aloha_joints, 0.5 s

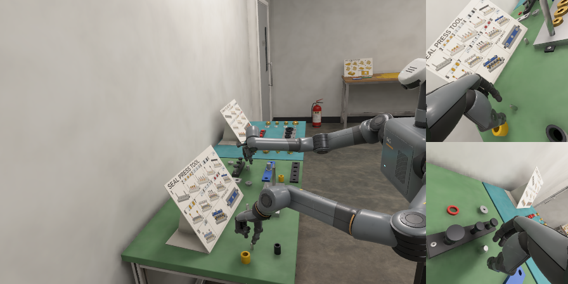R joints 51 40 -24 55 13 -93 71, 688 -486 65, -11 -4 -99, 36 -93 0, 34, tips 16 22 123, 26 72 125, 6 72 125, -13 40 66. L joints 55 64 -57 100 67 -51 10, 667 203 65, 8 10 -99, -79 61 -1, 13, tips 17 -26 123, 25 -67 125, 6 -44 75, -13 -41 66. Torso joints 624. Base. Camera 604 1029 721, 18 -93 -33, -98 -15 -10
[0.965, 1.119, -1.000, 1.737, 1.175, -0.890, 0.173, 0.13, 0.017, -0.026, 0.123, 0.025, -0.067, 0.125, 0.006, -0.044, 0.075, -0.013, -0.041, 0.066, 0.885, 0.689, -0.421, 0.955, 0.222, -1.625, 1.236, 0.35, 0.016, 0.022, 0.123, 0.026, 0.072, 0.125, 0.006, 0.072, 0.125, -0.013, 0.040, 0.066, 0.624, 0.000, 0.000, 0.000]

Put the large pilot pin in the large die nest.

[0.918, 1.081, -1.028, 1.732, 1.100, -0.848, 0.212, 0.08, 0.017, -0.030, 0.123, 0.025, -0.062, 0.125, 0.006, -0.044, 0.075, -0.013, -0.041, 0.066, 0.884, 0.690, -0.421, 0.956, 0.222, -1.625, 1.236, 0.36, 0.016, 0.021, 0.124, 0.026, 0.072, 0.125, 0.006, 0.072, 0.125, -0.013, 0.040, 0.067, 0.624, 0.000, 0.000, 0.000]
